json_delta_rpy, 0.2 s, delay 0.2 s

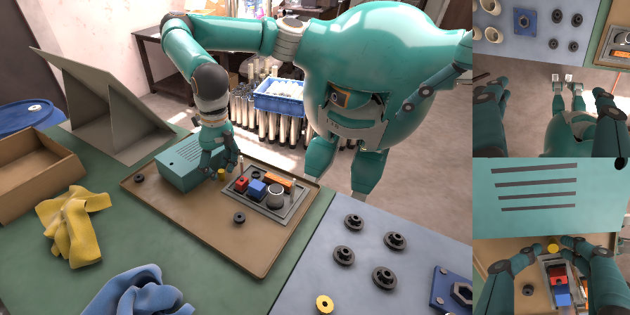R 496 -229 39, 0 -1 -100, -98 21 0, 27, tips 0 -23 145, 12 22 146, -12 22 146. L 394 180 241, 0 0 -100, 0 -100 0, 126, tips 0 75 145, 12 -74 147, -12 -74 147. Base. Camera 873 73 477, -64 -43 -64, -52 85 -5

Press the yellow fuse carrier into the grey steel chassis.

{"right": {"grip": 0.15, "thumb": {"thumb_x": 0.0, "thumb_y": 5.1, "thumb_z": 0.0}, "index": {"index_x": 0.0, "index_y": -4.1, "index_z": 0.1}, "middle": {"middle_x": 0.0, "middle_y": -4.8, "middle_z": 0.1}}}
